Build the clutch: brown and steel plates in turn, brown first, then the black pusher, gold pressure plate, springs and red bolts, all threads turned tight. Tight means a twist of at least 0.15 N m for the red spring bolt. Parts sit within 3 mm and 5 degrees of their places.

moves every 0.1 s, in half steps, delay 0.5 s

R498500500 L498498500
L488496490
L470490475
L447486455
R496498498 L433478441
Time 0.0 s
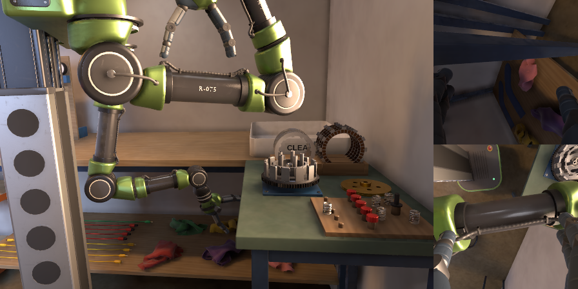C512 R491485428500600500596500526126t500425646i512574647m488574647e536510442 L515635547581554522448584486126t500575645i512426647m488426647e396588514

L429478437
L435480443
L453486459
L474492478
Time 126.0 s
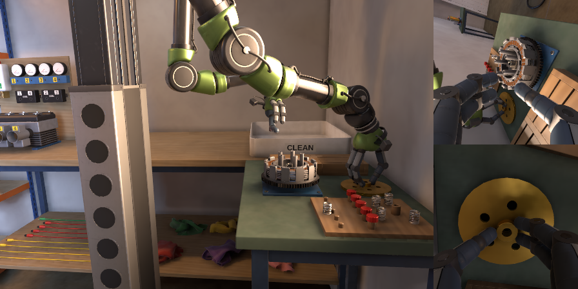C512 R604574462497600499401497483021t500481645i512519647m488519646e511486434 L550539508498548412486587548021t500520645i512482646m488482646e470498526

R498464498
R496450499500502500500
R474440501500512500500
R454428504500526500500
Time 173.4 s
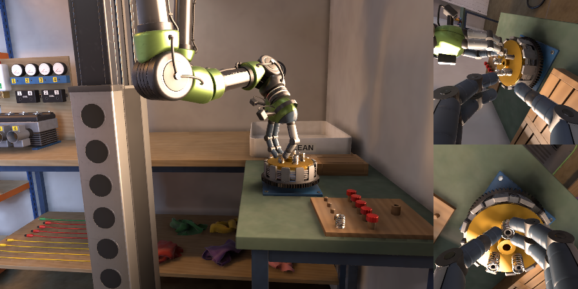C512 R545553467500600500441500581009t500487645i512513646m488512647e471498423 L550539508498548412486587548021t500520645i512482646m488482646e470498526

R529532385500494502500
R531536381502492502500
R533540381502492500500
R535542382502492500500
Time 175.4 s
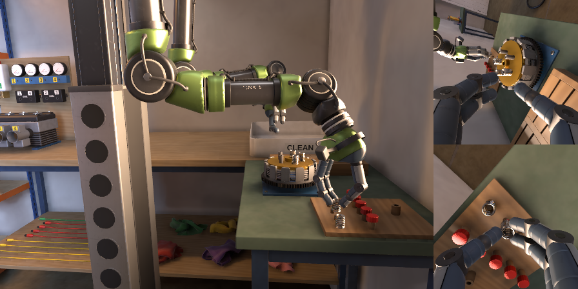C512 R563565409497600503431496573009t500487645i512513647m488512647e467498419 L550539508498548412486587548021t500520645i512482646m488482646e470498526

R498512500
R498506500
hold
hold
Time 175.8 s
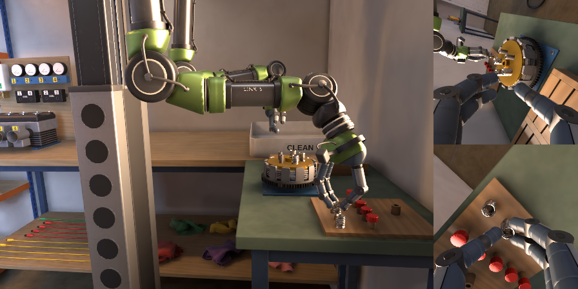C512 R563567409497600503431496573009t500487645i512513647m488512647e467498419 L550539508498548412486587548021t500520645i512482646m488482646e470498526

hold
R498500500t500504499i500496499m500496499
Rt500499500i500499500m500499500
Rt500498500i500501500m500501500
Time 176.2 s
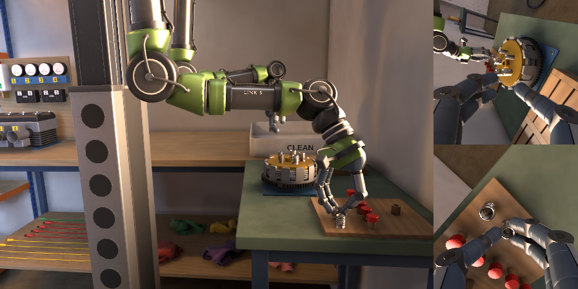C512 R563570409497600503431496573009t500487645i512513647m488512647e467498419 L550539508498548412486587548021t500520645i512482646m488482646e470498526

R498500500t500498500i500503500m500503500
Rt500497500i500504500m500504500
Rt500494500i500507500m500508500
hold
Rm500504500
hold
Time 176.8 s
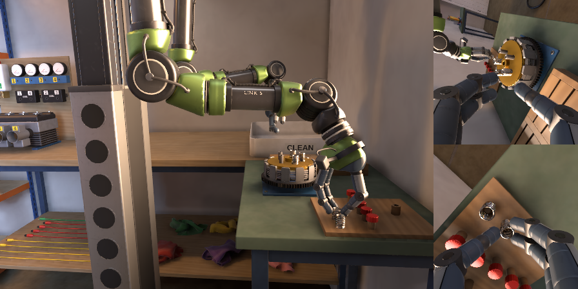C512 R563570409497600503431496573012t500485645i512514647m488513647e467498419 L550539508498548412486587548021t500520645i512482646m488482646e470498526

Rt500499500
R498496500
R498494500
R498484500
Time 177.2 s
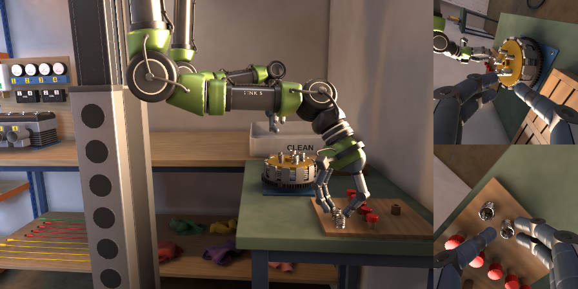C512 R563570409497600503431496573024t500479645i512520647m488521647e467498419 L550539508498548412486587548021t500520645i512482646m488482646e470498526

R498468500
R498458516
R496456547500498500500
R492456580500496500500
R491454602500494500500
R490452612502492500500
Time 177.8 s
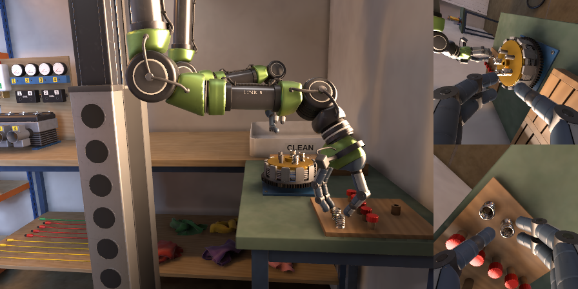C512 R563569409497600503431496573026t500478645i512521647m488521647e467498419 L550539508498548412486587548021t500520645i512482646m488482646e470498526

R491452616502490500500
R489454618502488500500
R489456618500488500500
R487460619500488498500
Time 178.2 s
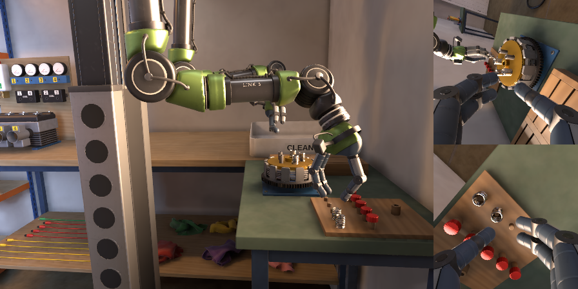C512 R563562416497600503431496572026t500478645i512521647m488521647e466498419 L550539508498548412486587548021t500520645i512482646m488482646e470498526

R485466621500486498500
R483474621500484498500
R482484623498482498500
R479492620498482498500
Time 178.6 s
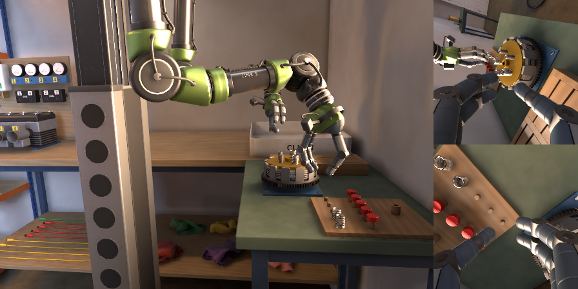C512 R561554436498600502427497568026t500478645i512521647m488521647e468498419 L550539508498548412486587548021t500520645i512482646m488482646e470498526

R478500612498484498500
R481504583500488500500
R488502548
hold
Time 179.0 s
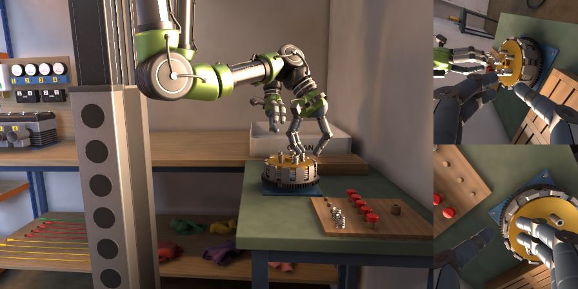C512 R560548454499600501422498563026t500478645i512521647m488521647e472498422 L550539508498548412486587548021t500520645i512482646m488482646e470498526

hold
hold
hold
hold
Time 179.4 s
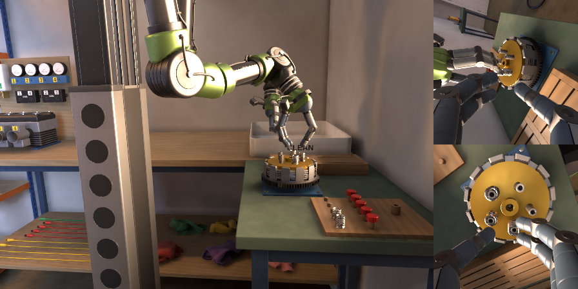C512 R556547475500600499416500554026t500478645i512521647m488521647e477497429 L550539508498548412486587548021t500520645i512482646m488482646e470498526

R498500498
R498500496
hold
hold
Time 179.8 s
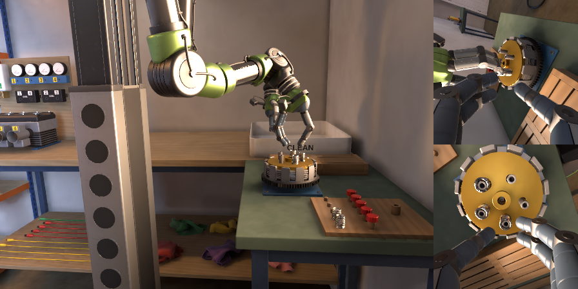C512 R556547479500600500415500553026t500478645i512521647m488521647e478497429 L550539508498548412486587548021t500520645i512482646m488482646e470498526

hold
R500512498t500504500i500495500m500494500
R502526498t500505500i500494500
R502532498t500505500i500494500m500494500
R500528498t500505500i500494499m500493499
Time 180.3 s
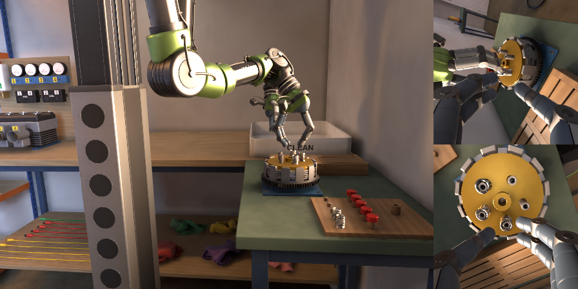C512 R556548479500600500415500553026t500478645i512521647m488521647e478497429 L550539508498548412486587548021t500520645i512482646m488482646e470498526

R498516500t500505500i500494500m500494500
R498508498500500498500t500505500i500494500m500499500
R498502498t500501500i500499500m500498500
Rt500504498i500497498m500496498
Rt500507497i500494497m500492497
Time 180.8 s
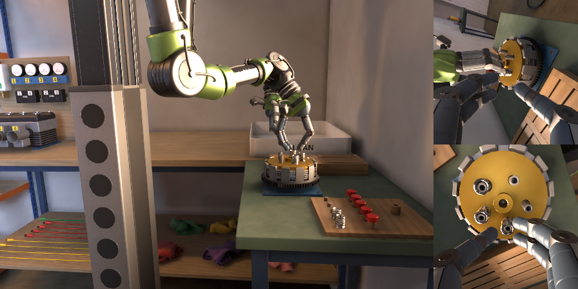C512 R556551478500600500415500553017t500482645i512516647m488516647e478497429 L550539508498548412486587548021t500520645i512482646m488482646e470498526

R498498498t500510496i500493497m500491496
R498486498t500509496
R498472498i500493497
R498456498
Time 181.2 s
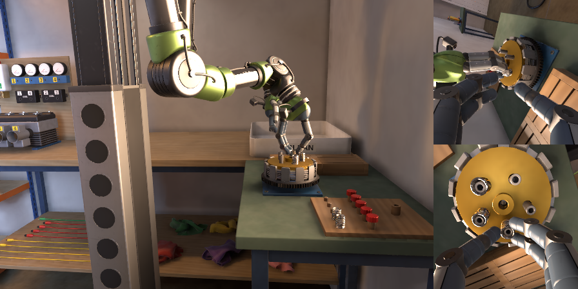C512 R556553478500600500415500553011t500485646i512513648m488514647e478497429 L550539508498548412486587548021t500520645i512482646m488482646e470498526

R499452492t500508497
R503460463
R509476426500500502500
R512492394
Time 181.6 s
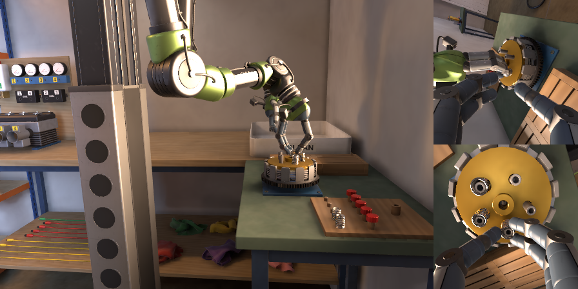C512 R556553478500600500415500553009t500487645i512513647m488512647e478497429 L550539508498548412486587548021t500520645i512482646m488482646e470498526

R516506377502502504500
R518522373
R516538375
R514550377500500502500
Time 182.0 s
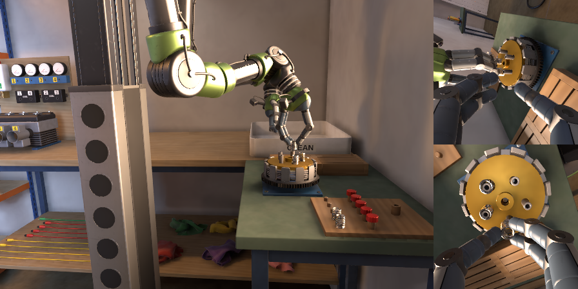C512 R556545477500600500415501553008t500487645i512513646m488512647e477497428 L550539508498548412486587548021t500520645i512482646m488482646e470498526

R515556379
R515558383
R513562385
R512558392500502500500
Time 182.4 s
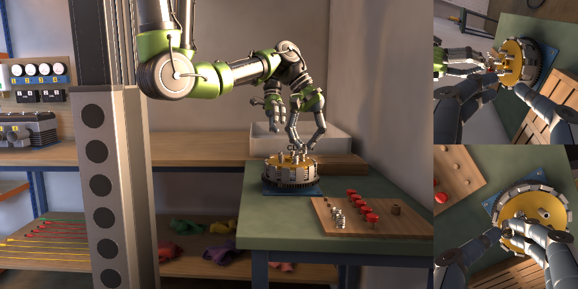C512 R559546457498600501415498553008t500487645i512513646m488512646e472498422 L550539508498548412486587548021t500520645i512482646m488482646e470498526

R510552404
R506534437
R502516469
hold
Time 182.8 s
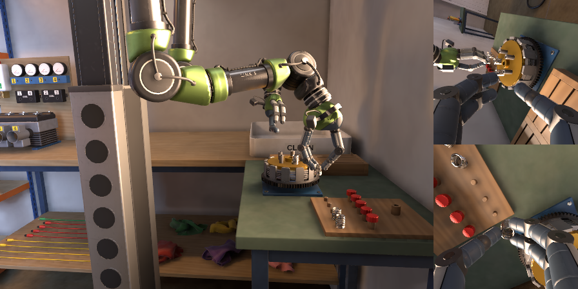C512 R562554438497600502415496553008t500487645i512513646m488512646e467498419 L550539508498548412486587548021t500520645i512482646m488482646e470498526

hold
hold
hold
hold
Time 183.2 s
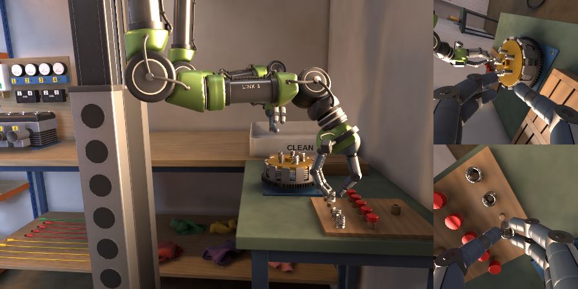C512 R564565419496600502416495554008t500487645i512513646m488512646e466498419 L550539508498548412486587548021t500520645i512482646m488482646e470498526

hold
R498498502
hold
hold
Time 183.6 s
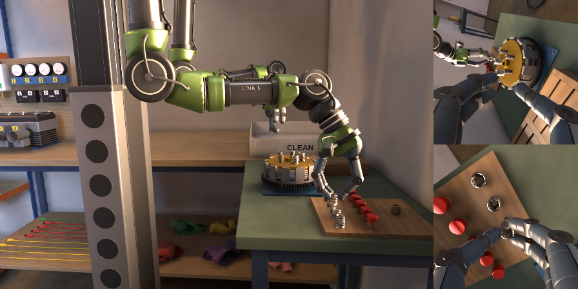C512 R565565418497600502416496554008t500487645i512513646m488512646e466498419 L550539508498548412486587548021t500520645i512482646m488482646e470498526

hold
R498504498
R498510496502500502500
R496514497
R498516498
R498518500
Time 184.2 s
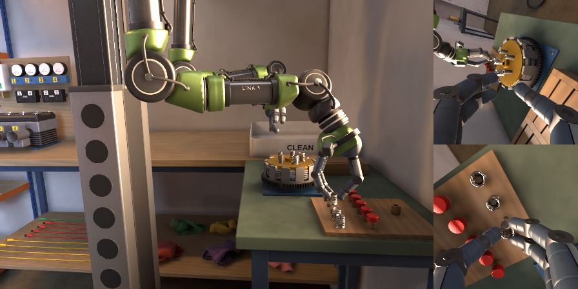C512 R565565418497600502416496554008t500487645i512513646m488512646e466498419 L550539508498548412486587548021t500520645i512482646m488482646e470498526

R498518500
R498512500
hold
hold
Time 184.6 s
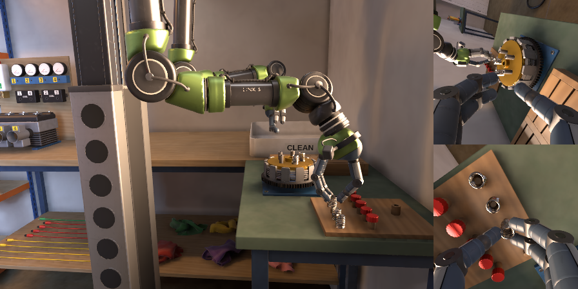C512 R564567418496600503416495554008t500487645i512513646m488512646e467498419 L550539508498548412486587548021t500520645i512482646m488482646e470498526

hold
R498500500t500506498i500494498m500494498
Rt500502499i500498499m500498499
R498498500t500499500i500501500m500501500
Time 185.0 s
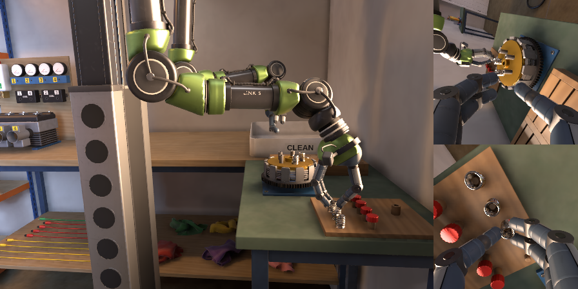C512 R564570418496600503416495554008t500487645i512513646m488512646e467498419 L550539508498548412486587548021t500520645i512482646m488482646e470498526

R498492500t500498500i500502500m500502500
R498476500t500497500i500503500m500503500
R496464502500498500500t500496500i500504500m500504500
R494462515500488500500t500494500i500506500m500507500
R492470531500476500500
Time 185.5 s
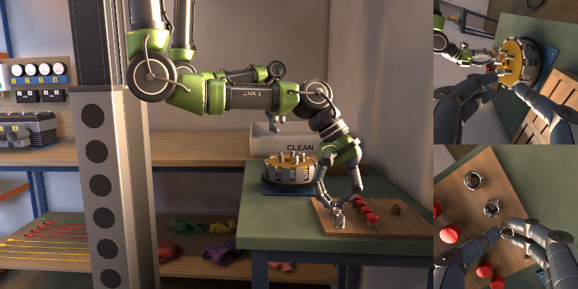C512 R564570418496600503416495554010t500486645i512513646m488513647e467498419 L550539508498548412486587548021t500520645i512482646m488482646e470498526

R486474548500464498500
R484474561500458498500
R479472571500456498500
R480468579500456498500
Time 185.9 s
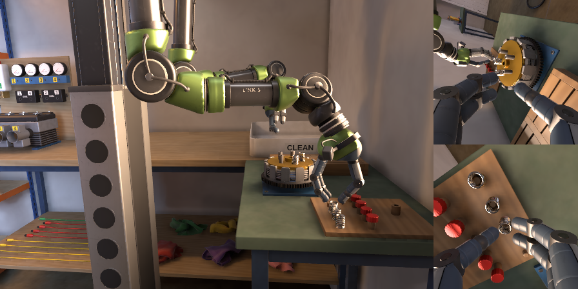C512 R564566418496600503416495553017t500482645i512517646m488516647e466498419 L550539508498548412486587548021t500520645i512482646m488482646e470498526

R479466583502456498500
R477464586501456496500
R477464588501456496500
R475464590501456496500
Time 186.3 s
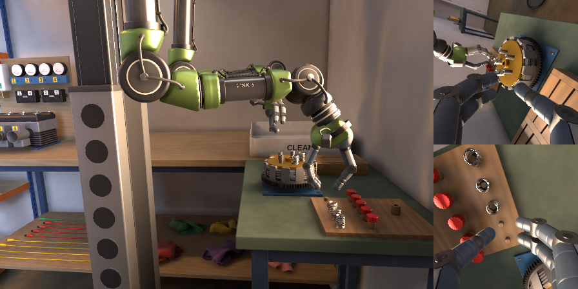C512 R562561427496600501406496534026t500478645i512521647m488521647e463498419 L550539508498548412486587548021t500520645i512482646m488482646e470498526

R475466588500456498500
R477468586500458498500
R482472575500460498500
R484478563502464498500
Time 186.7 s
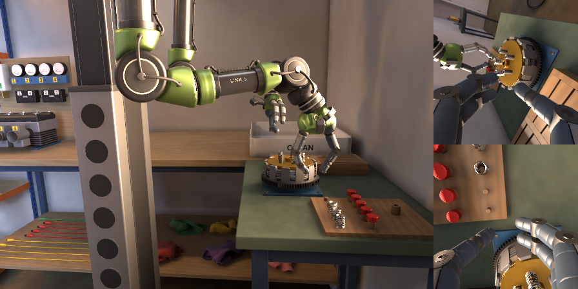C512 R559555441498600500400498508026t500478645i512521647m488521647e460498417 L550539508498548412486587548021t500520645i512482646m488482646e470498526

R489484540502476500500
R494492519502488500500
hold
hold
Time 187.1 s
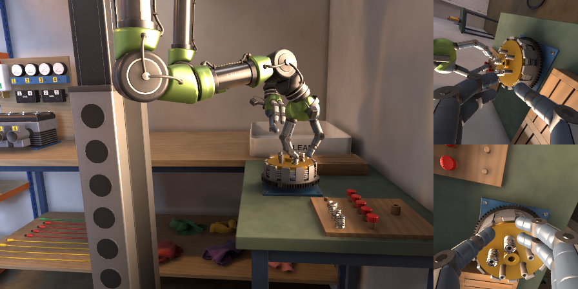C512 R555550457500600499402499482026t500478645i512521647m488521647e460498416 L550539508498548412486587548021t500520645i512482646m488482646e470498526

hold
hold
hold
R498500498
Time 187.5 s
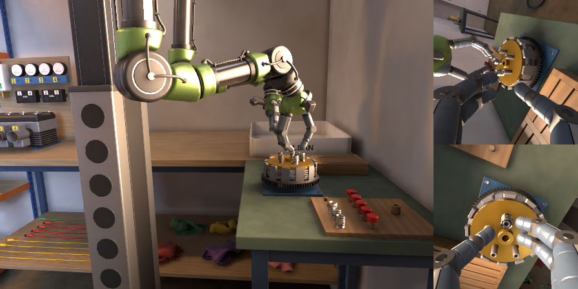C512 R554547464500600500405500468026t500478645i512521647m488521647e462498416 L550539508498548412486587548021t500520645i512482646m488482646e470498526

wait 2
R498512496t500504500i500495500m500495500
R498524496
R498532496t500504500i500495500m500495500
R498528498t500504500i500495500m500494500
R498518500t500504500i500495500m500495500
Rt500504500i500495500m500494500
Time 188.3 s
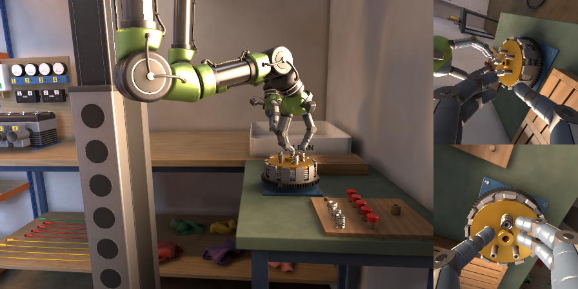C512 R554548463500600500405500468026t500478645i512521647m488521647e462498416 L550539508498548412486587548021t500520645i512482646m488482646e470498526

Rt500499500i500495500m500499500
Rt500499500i500495500
Rt500503499i500499499m500496499
R498498498t500509497i500498498m500494497
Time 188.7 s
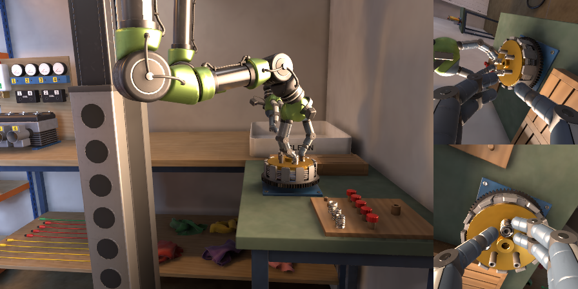C512 R554552463500600500405500468016t500483645i512515647m488516647e461498416 L550539508498548412486587548021t500520645i512482646m488482646e470498526

R498486498i500498498m500493498
R498472500i500496499
R498456500t500506498i500496499m500493498
R499454494500502500500
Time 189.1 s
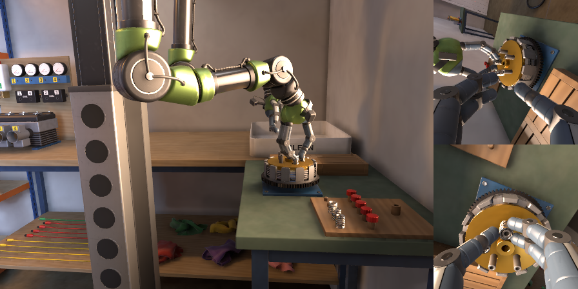C512 R554553463500600500405500468012t500483646i512510647m488513647e461498416 L550539508498548412486587548021t500520645i512482646m488482646e470498526

R508480469500512502500i500496498
R518516437498524502500
R528546408499534504500
R532558393499538504500t500507498m500492497
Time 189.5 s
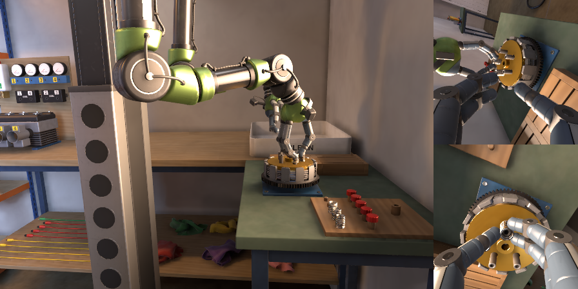C512 R554551463500600500405500468009t500486645i512511646m488513647e461498416 L550539508498548412486587548021t500520645i512482646m488482646e470498526

R536562386498538502500t500508497i500495498m500491496
R534562389498536502500t500509497
R531558395498530502500
R526552406498524502500
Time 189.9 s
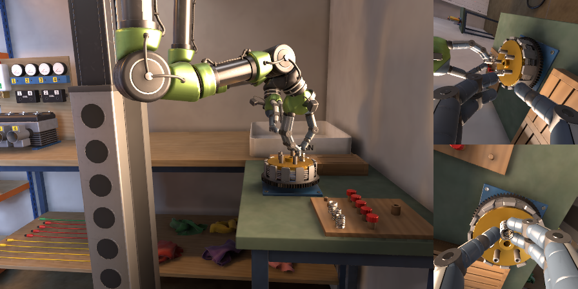C512 R555548459499600500403499474009t500486645i512510646m488513647e461498416 L550539508498548412486587548021t500520645i512482646m488482646e470498526

R518534437498516500500
hold
hold
hold
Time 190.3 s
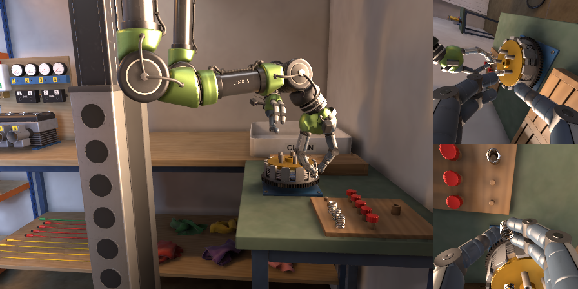C512 R562558440497600500400497497008t500486645i512510646m488512647e462498418 L550539508498548412486587548021t500520645i512482646m488482646e470498526

hold
R498500500
hold
R498504502500500498500
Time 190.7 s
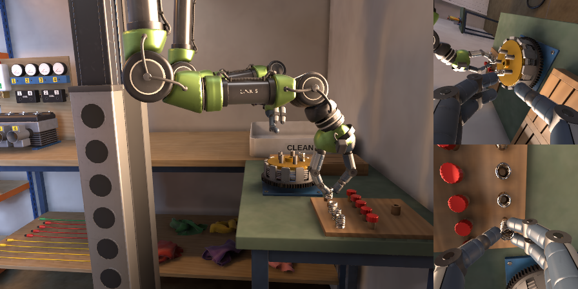C512 R565565427496600500400496508008t500486645i512510646m488513647e465498419 L550539508498548412486587548021t500520645i512482646m488482646e470498526

R499506504499500496500
R499512504
R498516502
R498518500
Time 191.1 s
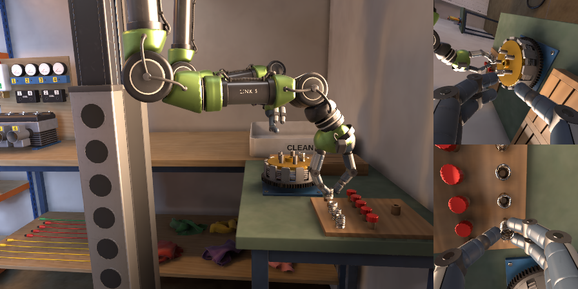C512 R565565427496600500400496508008t500486645i512510646m488513647e465498419 L550539508498548412486587548021t500520645i512482646m488482646e470498526

R498518500
R498514500
hold
hold
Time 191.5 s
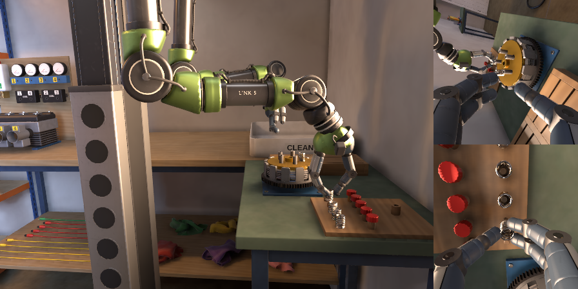C512 R565567428497600500400497508008t500486645i512510646m488513647e464498419 L550539508498548412486587548021t500520645i512482646m488482646e470498526

hold
Rt500506498i500496499m500493498
Rt500502499i500499499m500497499
R498500500t500499500i500501500m500501500
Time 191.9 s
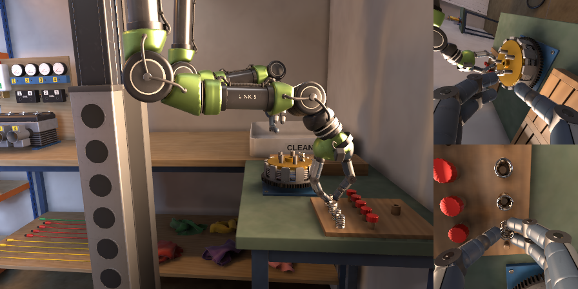C512 R565570428497600499400497508008t500486645i512510646m488513647e465498419 L550539508498548412486587548021t500520645i512482646m488482646e470498526

Rt500498500i500502500m500502500
Rt500497500i500503500m500503500
Rt500496500i500505500m500504500
Rt500493500i500509500m500507499
Rt500496500m500505499
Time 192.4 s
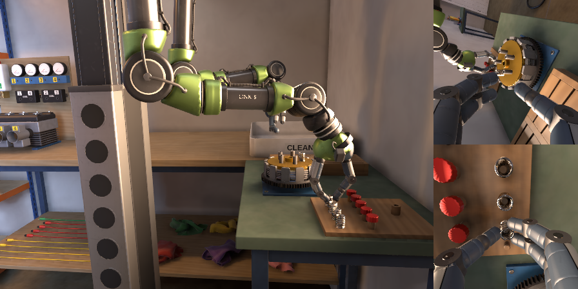C512 R565570428497600499400498508009t500486645i512511646m488513647e465498419 L550539508498548412486587548021t500520645i512482646m488482646e470498526

hold
hold
hold
R498496498
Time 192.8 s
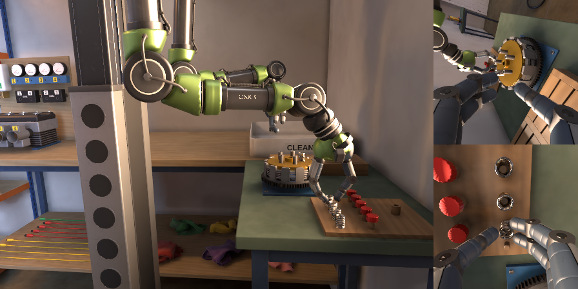C512 R565570428497600499400497508017t500481645i512515646m488517647e465498419 L550539508498548412486587548021t500520645i512482646m488482646e470498526

R498490498
R498476500
R499460504
R495450527
R493444551
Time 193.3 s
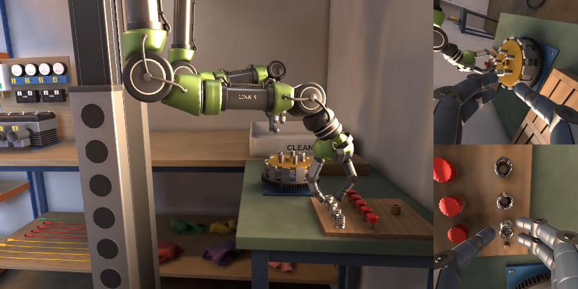C512 R565570428497600499400497508026t500478645i512521646m488521646e465498419 L550539508498548412486587548021t500520645i512482646m488482646e470498526

R490440578502500500500
R490436590502502498500
R489434598
R485438603
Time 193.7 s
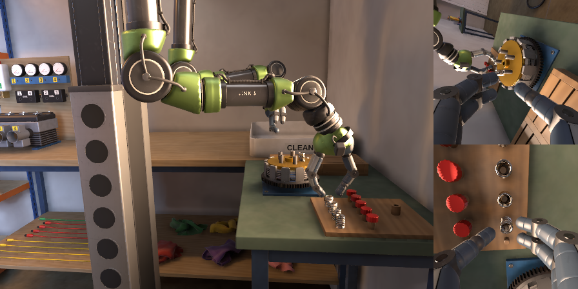C512 R565566428498600500400498508026t500478645i512521646m488521646e464498419 L550539508498548412486587548021t500520645i512482646m488482646e470498526

R484448607502502500500
R482462609502504498500
R483482605
R484498593500504498500
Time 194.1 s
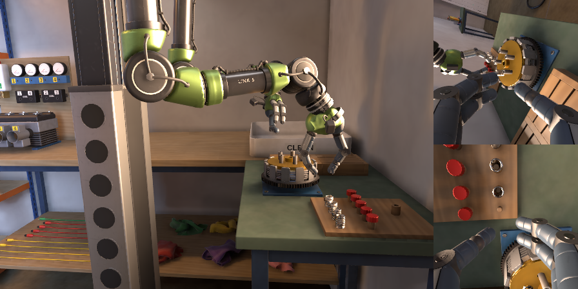C512 R564555441498600500400498509026t500478645i512521646m488521646e464498418 L550539508498548412486587548021t500520645i512482646m488482646e470498526

R490504562
hold
hold
R498500498
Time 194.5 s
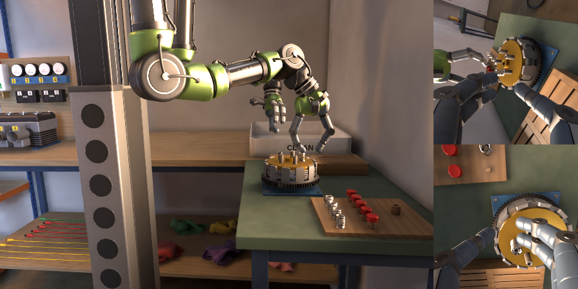C512 R562547460500600500401500511026t500478645i512521646m488521646e468498420 L550539508498548412486587548021t500520645i512482646m488482646e470498526

hold
R498502498t500504500i500497500m500496500
R498514498i500496500
R500526498t500504500m500496500
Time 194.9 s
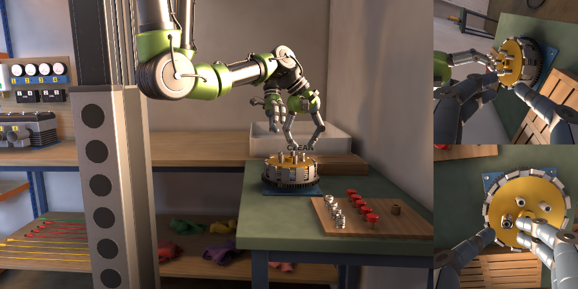C512 R560547470500600500401500512026t500478645i512521646m488521646e472498423 L550539508498548412486587548021t500520645i512482646m488482646e470498526

R500532498t500504500i500496500m500496500
R498528498t500504500i500496500m500496500
R498518498t500504500i500496500m500496500
Rt500504500i500496500m500495500
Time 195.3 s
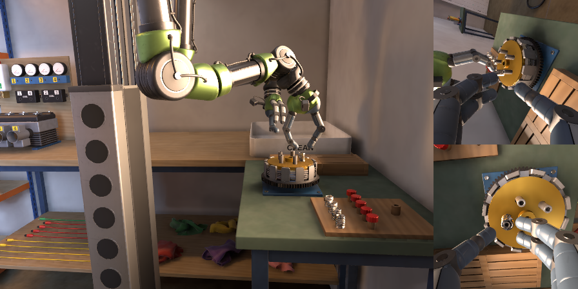C512 R560548470500600500401500512023t500480645i512520646m488519646e472498423 L550539508498548412486587548021t500520645i512482646m488482646e470498526

Rt500499500i500496500m500501500
Rt500501500i500499500m500499500
Rt500505498i500498499m500496499
R498498498t500510496i500496498m500493497
